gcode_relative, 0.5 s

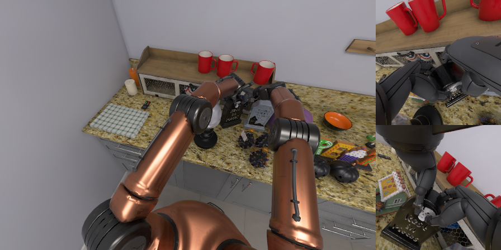R 727 -65 1129, 4 35 -94, 82 53 23, 44, tips 13 11 104, 18 67 105, 3 67 105, -11 68 102. L 711 -38 1120, 10 -43 -90, -77 -60 20, 44, tips 12 -10 104, 18 -66 105, 3 -67 105, -11 -69 102. Camera 55 22 1668, 61 18 -77, 28 -96 0

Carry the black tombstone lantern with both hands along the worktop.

T1 G91 G1 X-2.4 Y-2.2 Z23.8 A0.0 B0.0 C0.0 S29.6
T2 G91 G1 X-2.7 Y-2.8 Z24.3 A0.0 B0.0 C0.0 S28.6
